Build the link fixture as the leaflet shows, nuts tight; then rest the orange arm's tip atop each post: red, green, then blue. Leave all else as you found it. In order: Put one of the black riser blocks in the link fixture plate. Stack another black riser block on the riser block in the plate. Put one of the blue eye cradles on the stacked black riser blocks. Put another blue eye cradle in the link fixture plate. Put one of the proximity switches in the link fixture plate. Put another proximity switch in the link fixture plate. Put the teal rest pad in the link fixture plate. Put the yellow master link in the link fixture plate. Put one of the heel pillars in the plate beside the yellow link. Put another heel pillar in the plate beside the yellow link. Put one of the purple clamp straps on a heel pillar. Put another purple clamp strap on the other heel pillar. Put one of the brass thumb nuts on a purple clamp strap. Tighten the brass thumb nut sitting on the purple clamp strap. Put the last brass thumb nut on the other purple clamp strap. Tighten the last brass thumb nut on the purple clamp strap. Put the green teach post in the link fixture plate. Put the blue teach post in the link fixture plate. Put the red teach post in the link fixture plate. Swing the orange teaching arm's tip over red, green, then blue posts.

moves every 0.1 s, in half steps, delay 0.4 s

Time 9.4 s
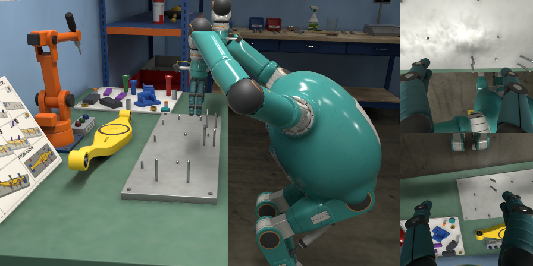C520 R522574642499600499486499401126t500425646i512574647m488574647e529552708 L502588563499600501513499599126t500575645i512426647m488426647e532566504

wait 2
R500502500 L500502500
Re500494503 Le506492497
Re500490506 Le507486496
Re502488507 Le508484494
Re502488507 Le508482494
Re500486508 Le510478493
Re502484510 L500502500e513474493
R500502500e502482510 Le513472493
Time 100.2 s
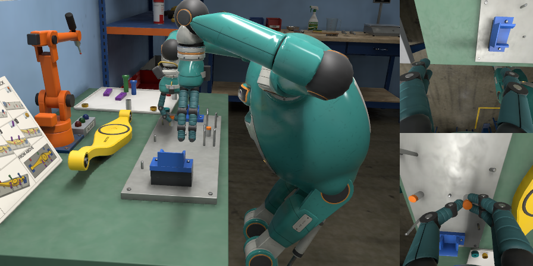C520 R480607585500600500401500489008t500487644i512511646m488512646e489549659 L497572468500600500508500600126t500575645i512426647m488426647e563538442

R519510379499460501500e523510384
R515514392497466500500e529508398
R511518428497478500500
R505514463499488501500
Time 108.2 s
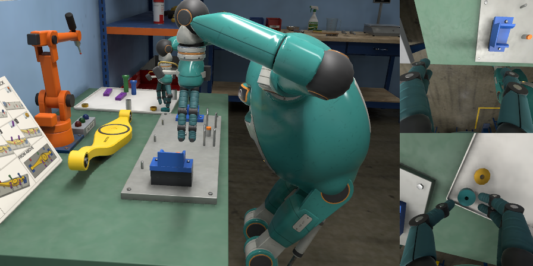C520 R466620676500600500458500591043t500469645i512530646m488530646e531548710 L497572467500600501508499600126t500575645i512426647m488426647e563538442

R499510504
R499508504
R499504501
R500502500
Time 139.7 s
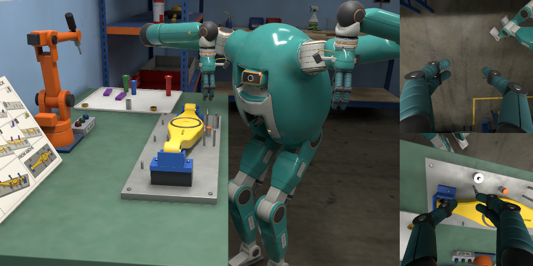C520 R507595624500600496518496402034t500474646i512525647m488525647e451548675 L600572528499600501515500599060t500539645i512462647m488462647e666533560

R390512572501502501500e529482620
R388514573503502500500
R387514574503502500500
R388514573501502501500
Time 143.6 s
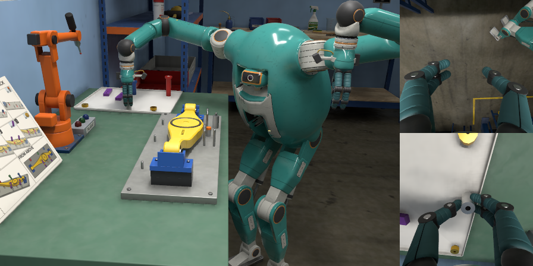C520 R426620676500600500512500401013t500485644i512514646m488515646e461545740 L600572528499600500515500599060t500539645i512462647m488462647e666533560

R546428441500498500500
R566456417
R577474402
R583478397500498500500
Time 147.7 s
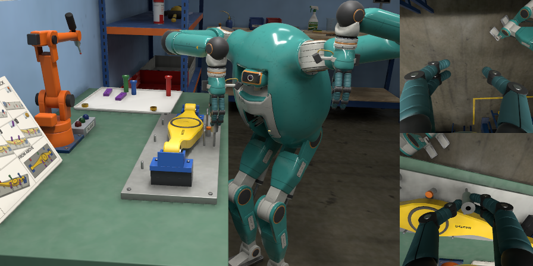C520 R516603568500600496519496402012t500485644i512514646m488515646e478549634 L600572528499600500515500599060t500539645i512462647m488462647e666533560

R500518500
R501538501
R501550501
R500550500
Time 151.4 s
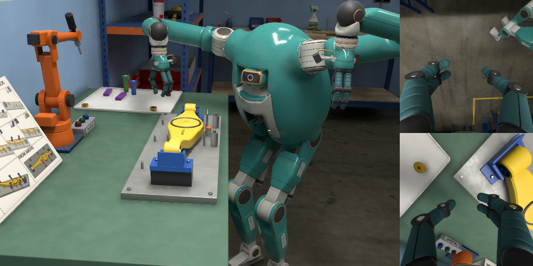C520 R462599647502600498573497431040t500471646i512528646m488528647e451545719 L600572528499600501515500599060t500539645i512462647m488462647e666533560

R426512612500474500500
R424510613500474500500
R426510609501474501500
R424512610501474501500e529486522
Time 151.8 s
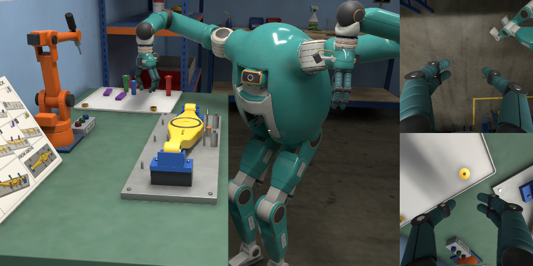C520 R445602671501600499585498447040t500471646i512528646m488528647e463537742 L600572528499600501515500599060t500539645i512462647m488462647e666533560

R426512612501474501500e520494517
R427512610500474503500
R430512607501474501500
R437510595501476501500
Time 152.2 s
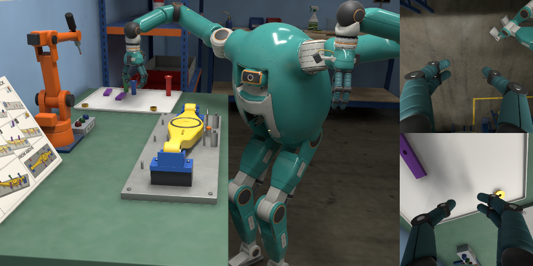C520 R429604696501600499593499464040t500471646i512528646m488528647e475530752 L600572528499600500515500599060t500539645i512462647m488462647e666533560

R453508569501482501500
R471504542501490501500
R488502521501496501500
hold
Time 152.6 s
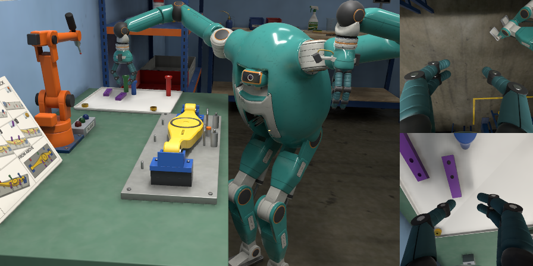C520 R413607720501600500598499482040t500471646i512528646m488528647e477529754 L600572528499600500515500599060t500539645i512462647m488462647e666533560

hold
hold
hold
R500518497500498500500
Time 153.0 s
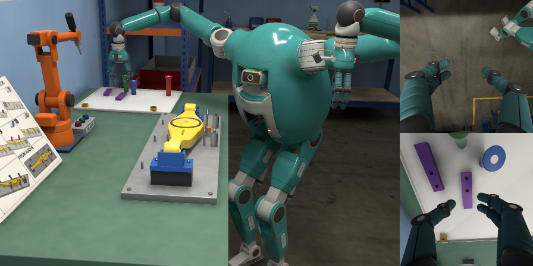C520 R407608729500600500599500489040t500471646i512528646m488528647e476531753 L600572528499600500515500599060t500539645i512462647m488462647e666533560

R501540496
R501562493500498500500
R501572493
R501558496
R501536499
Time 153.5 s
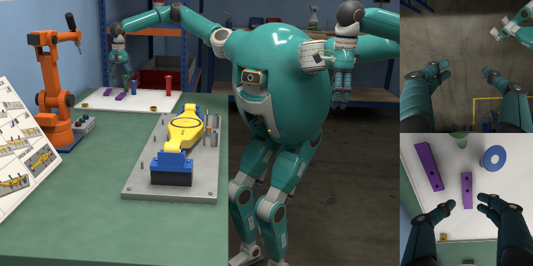C520 R408609729500600500599500489040t500471646i512528646m488528647e475531753 L600572528499600500515500599060t500539645i512462647m488462647e666533560

R500518500
R500508500
hold
hold
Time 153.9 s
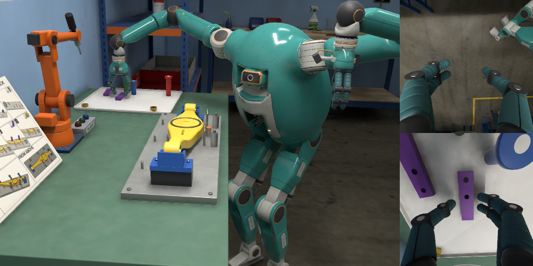C520 R408623727500600500600500490040t500471646i512528646m488528647e472534751 L600572528499600500515500599060t500539645i512462647m488462647e666533560

R501502501t500505500i500496500m500496500
R501502504t500513500i500489500m500488500
Rt500512500i500489500
Rt500503499i500498500m500498500
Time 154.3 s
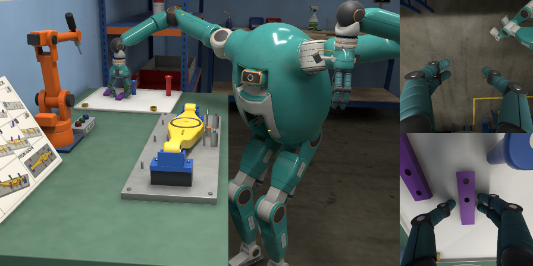C520 R408625727500600500600500490040t500471646i512528646m488528647e471535751 L600572528499600500515500599060t500539645i512462647m488462647e666533560

Rt500510495i500494497m500493497
Rt500520491i500486495m500486494
Rt500525488i500481493m500481492
R500502500
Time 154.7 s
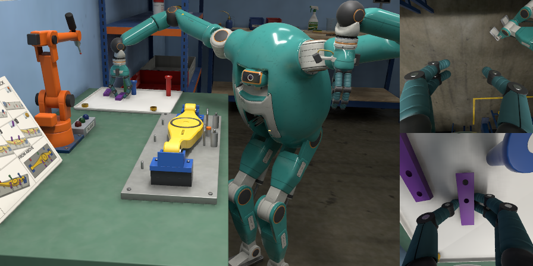C520 R408625728500600500600500490025t500479646i512521647m488521647e472535751 L600572528499600500515500599060t500539645i512462647m488462647e666533560

Rt500524489i500481493m500480493
R500502500
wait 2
R508492491500502500500
R519478480500508500500
R540466453500518500500
R562464427500528500500
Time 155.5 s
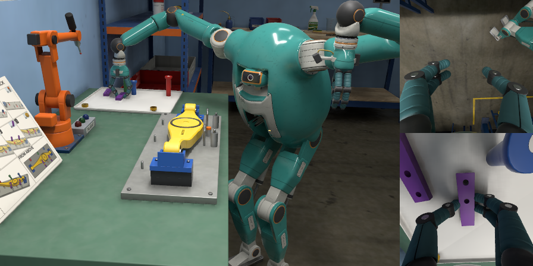C520 R408626728500600500600500490022t500481644i512520646m488520646e471535751 L600572528499600500515500599060t500539645i512462647m488462647e666533560

R577466411500534500500
R584470404500538500500
R589472399500540500500
R587474401500540500500
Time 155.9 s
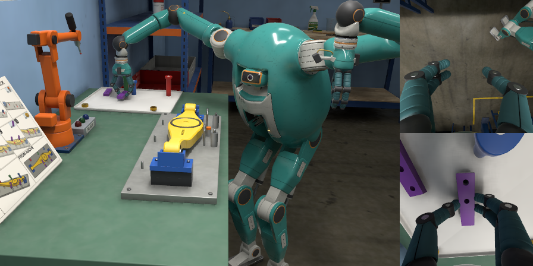C520 R413622722500600500599500483022t500481644i512520646m488520646e474532752 L600572529499600500515500599060t500539645i512462647m488462647e666533560

R590472401500540500500
R590472401499540499500
R587472401499540499500
R587474401501540499500
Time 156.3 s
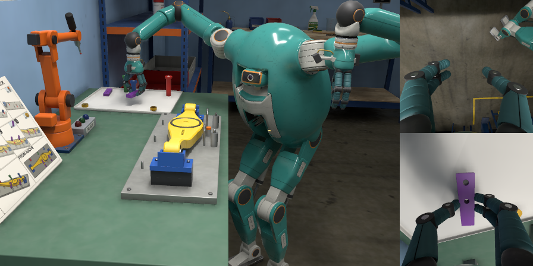C520 R431615702499600500590501457022t500481644i512520646m488520646e477528754 L600572528499600500515500599060t500539645i512462647m488462647e666533560

R587474401500540500500e436542436
R590474401499542499500e433540416
R590472401499542499500e433540394
R590476403500540500500e437538373
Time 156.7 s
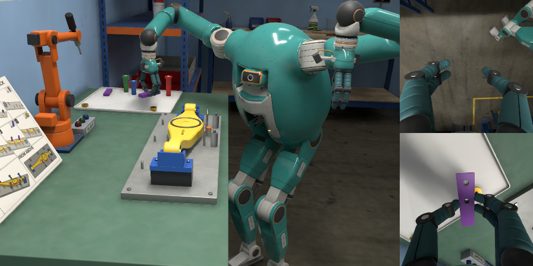C520 R451609680499600500574501433022t500481644i512520646m488520646e471532749 L600572528499600500515500599060t500539645i512462647m488462647e666533560

R589480402500540500500e449532354
R590484401499540499500e466524345
R591488402499542499500e485514339
R591492402500542500500e502506339
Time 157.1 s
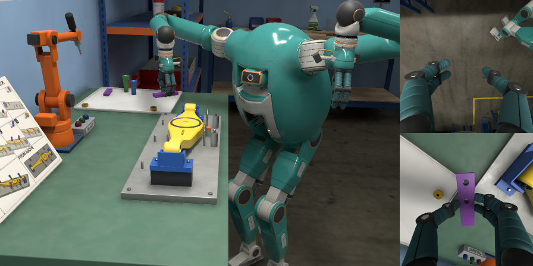C520 R470603658500600500550500413022t500481644i512520646m488520646e456542731 L600572528499600500515500599060t500539645i512462647m488462647e666533560

R590496403500540500500e518500348
R583498411499536499500
R561502437497526500500
R536504463497516500500
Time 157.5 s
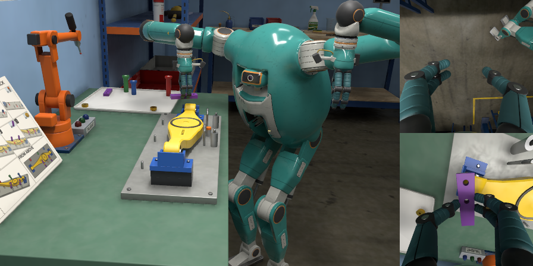C520 R490599636500600500522500402022t500481644i512520646m488520646e448547697 L600572528499600500515500599060t500539645i512462647m488462647e666533560

R515504484499508499500
R504502496
hold
hold
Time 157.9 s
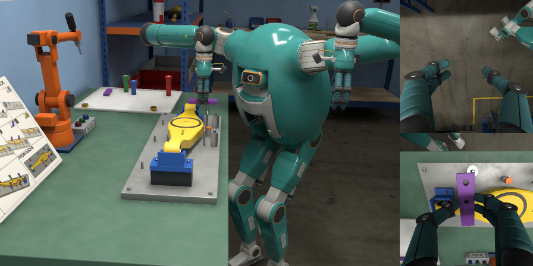C520 R508599618500600501496501400022t500481644i512520646m488520646e453547668 L600572528499600500515500599060t500539645i512462647m488462647e666533560

hold
hold
hold
R500498500
hold
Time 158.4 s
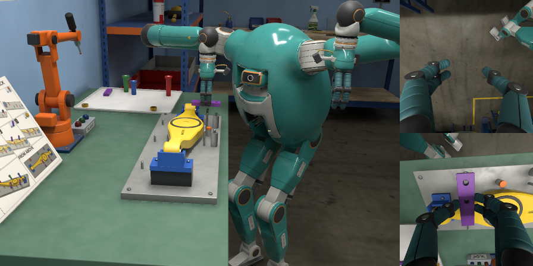C520 R510599615500600500493500400022t500481644i512520646m488520646e454547665 L600572528499600500515500599060t500539645i512462647m488462647e666533560

hold
R499498501
Rt500523490i500480492m500480492
R500500500
R500504500499500501500
R500508500496500501500
R500510500494498500500
R499512501
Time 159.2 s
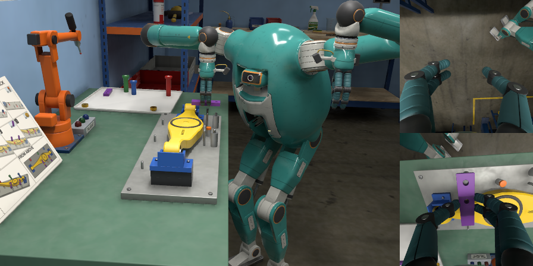C520 R510599615500600500493500400022t500481644i512520646m488520646e454547666 L600572528499600500515500599060t500539645i512462647m488462647e666533560

R500512503
R500510500499500501500
R500510500
R500510500
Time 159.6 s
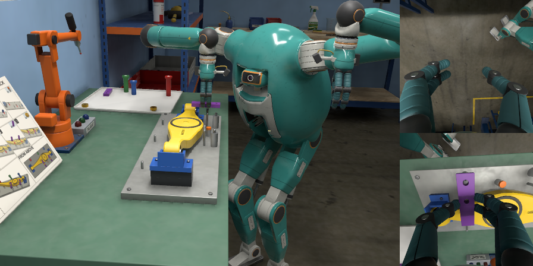C520 R510601615500600497494497400022t500481645i512520646m488520646e454548666 L600572528499600500515500599060t500539645i512462647m488462647e666533560

R500510500
R500510500
R500510500
R500510500
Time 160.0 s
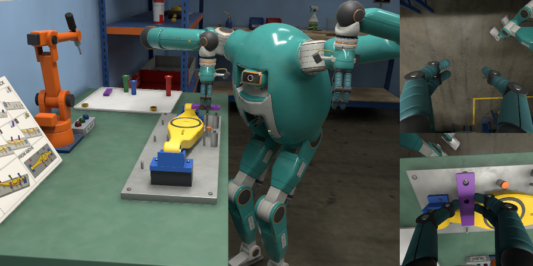C520 R510604616499600497494497400022t500481644i512520646m488520646e454550667 L600572528499600500515500599060t500539645i512462647m488462647e666533560

R500510500
R500510500
R500510500
R500510500
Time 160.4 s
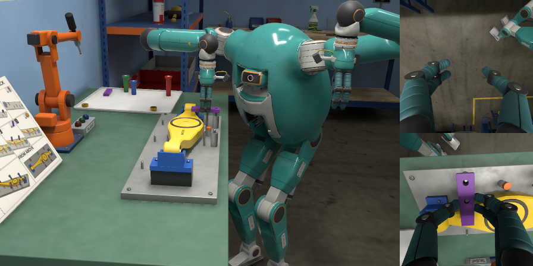C520 R510606616499600497494497400022t500481645i512520646m488520646e454551667 L600572528499600500515500599060t500539645i512462647m488462647e666533560

R500510500
R501510501
hold
hold
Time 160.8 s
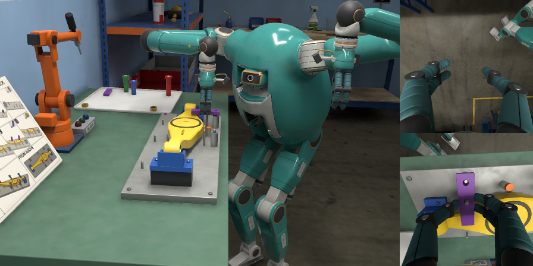C520 R510608615499600497494497400022t500481645i512520646m488520646e454553667 L600572528499600500515500599060t500539645i512462647m488462647e666533560

Rt500512496i500490497m500489497
R500502500t500500499i500499500m500499500
Rt500499500i500501500m500501500
R499498501t500498500i500503500m500503500
R500480503t500497500i500504500m500504500
R494462506500502500500t500494500i500506500m500506500
R475452526500508500500t500494500
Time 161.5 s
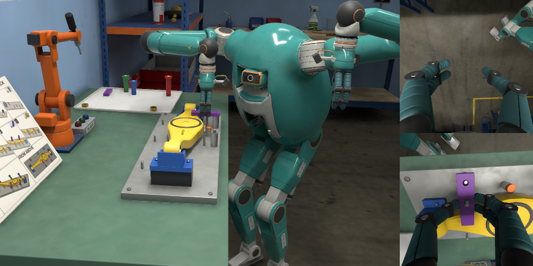C520 R510609615499600496494496400025t500479645i512521646m488521646e454554667 L600572528499600500515500599060t500539645i512462647m488462647e666533560

R453454549500516500500t500495501
R429474574501524499500
R414498589501530499500e477486645
R407508597503532500500e490482660
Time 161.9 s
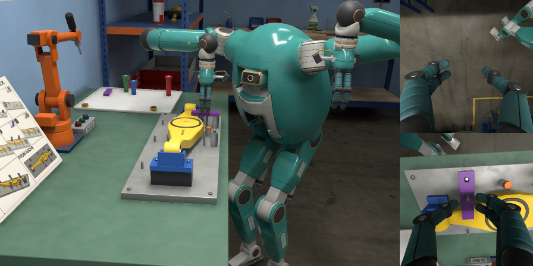C520 R509604617499600497492497400034t500475645i512526646m488526647e453551667 L600572528499600500515500599060t500539645i512462647m488462647e666533560

R409508598503532500500
R409508598503532500500
R409506598501532501500
R410508597500532500500
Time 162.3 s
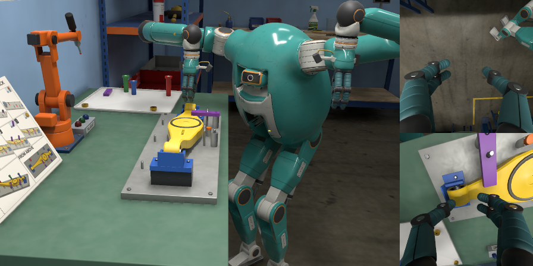C520 R492600634499600497473496404040t500471646i512528646m488528647e448547691 L600572528499600500515500599060t500539645i512462647m488462647e666533560

R407508599500532500500
R407506599503532500500
R407506597503532500500
R409508598501532501500
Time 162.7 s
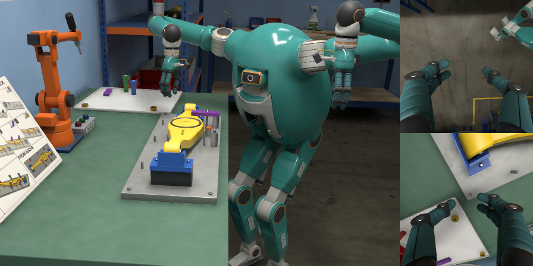C520 R472602656499600498450497413040t500471646i512528646m488528647e454542726 L600572528499600501515500599060t500539645i512462647m488462647e666533560

R407508599501532501500
R407508599500532500500
R407508599500532500500e526490519
R411506598501532501500e513500512
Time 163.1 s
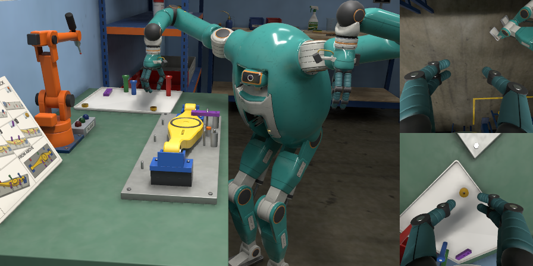C520 R451603677499600499431499428040t500471646i512528646m488528647e469533748 L600572528499600501515500599060t500539645i512462647m488462647e666533560

R409506598501532501500
R410508597503532500500
R411510598503532500500
R411508598501532501500
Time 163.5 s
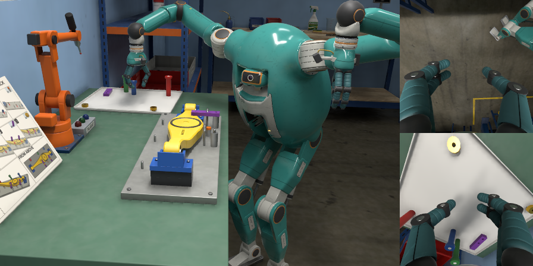C520 R431605700500600499415499447040t500471646i512528646m488528647e479528755 L600572528499600500515500599060t500539645i512462647m488462647e666533560

R410508599501532501500
R416506591501530501500
R424506582501526501500
R438506565501522501500
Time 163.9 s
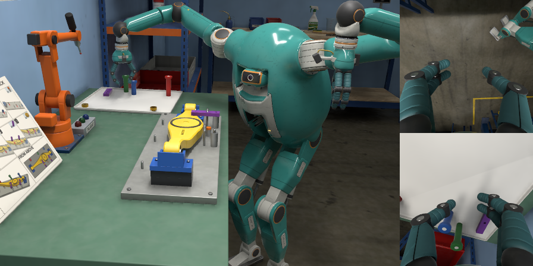C520 R411607722500600500405500470040t500471646i512528646m488528647e477530754 L600572528499600500515500599060t500539645i512462647m488462647e666533560

R454506548501516501500
R474502525501508501500
R490500507
hold
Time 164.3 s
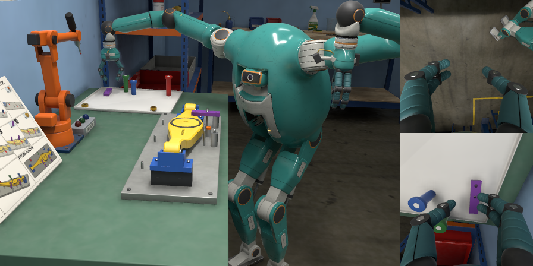C520 R393608742500600500400500491040t500471646i512528646m488528647e468537748 L600572528499600500515500599060t500539645i512462647m488462647e666533560

hold
hold
R500518497
R500538497
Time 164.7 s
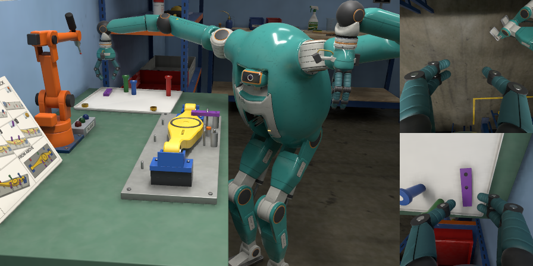C520 R389608747500600500400500496040t500471646i512528646m488528647e463543743 L600572528499600500515500599060t500539645i512462647m488462647e666533560

R500562497
R500572494
R500558497
R500534497
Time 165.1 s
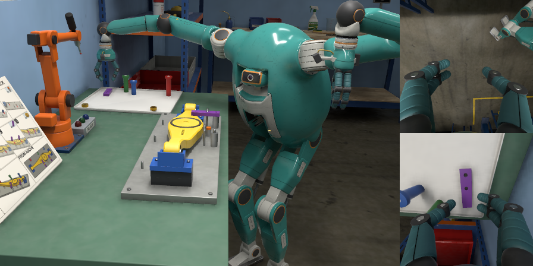C520 R388611746500600500400500496040t500471646i512528646m488528647e463543743 L600572528499600500515500599060t500539645i512462647m488462647e666533560

R500516500500500500500
R500508500e498500493
Re497496494
hold
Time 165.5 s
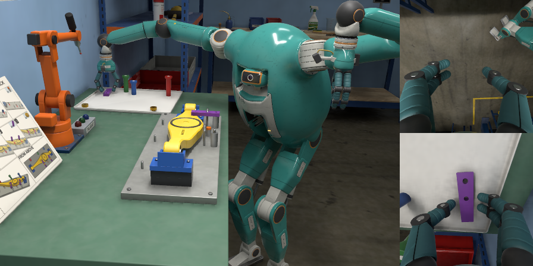C520 R388624746500600500400500496040t500471646i512528646m488528647e461548742 L600572528499600500515500599060t500539645i512462647m488462647e666533560

Ri500500501
hold
Rt500505500i500497500m500496500
R500502500t500512500i500488500m500488500
